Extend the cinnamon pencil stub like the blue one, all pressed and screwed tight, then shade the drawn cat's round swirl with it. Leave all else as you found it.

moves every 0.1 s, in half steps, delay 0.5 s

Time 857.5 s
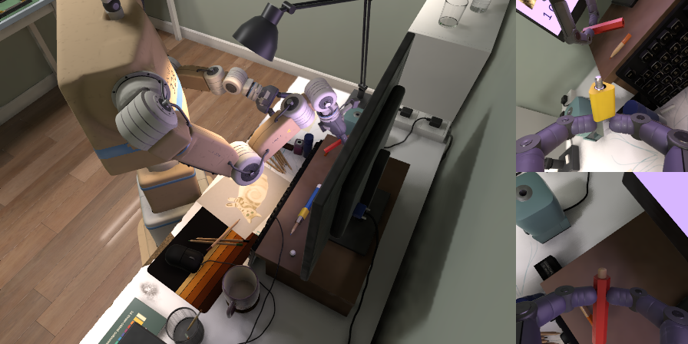C552 R559706439545588514536497407007t500488629i500511630e483680398 L528709470587536465451573453009t500514630i500489631e414694514

R466478495525488451500 L498496501498504497500
R462480496525486453500
R458482498524484456500
R456484502525484458500
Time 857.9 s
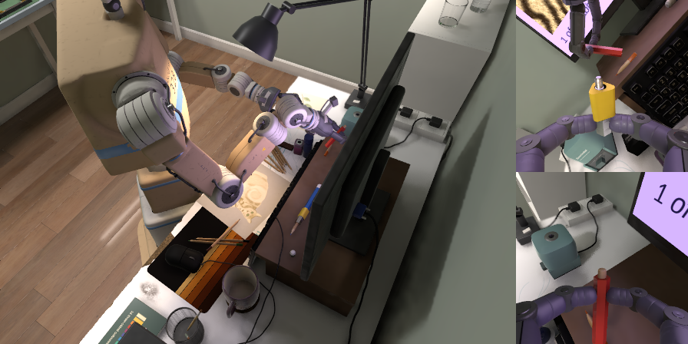C552 R558700442573561530539499408007t500487629i500511630e469690388 L529709470584516449454572448009t500514630i500489631e415694520

R457488506524484459500 L498498501
R456490509522484460500
R451490512524484459500 L498498501
R449490516522484460500
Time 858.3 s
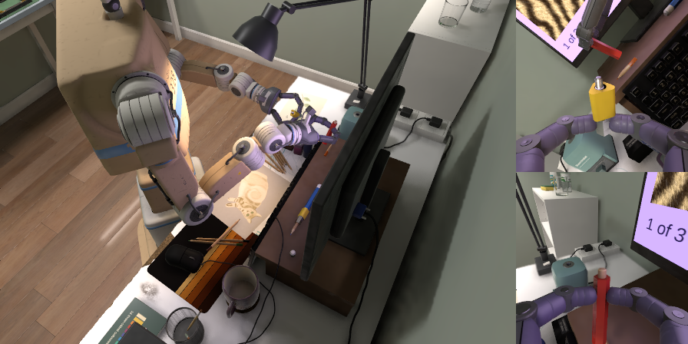C552 R551695442585527546547501412007t500487629i500511630e449696379 L529709470583513446454572448009t500514630i500489631e417693522

R445488521524482459500
R441488526524480459500
R434486530525480458500
R427484535524478456500
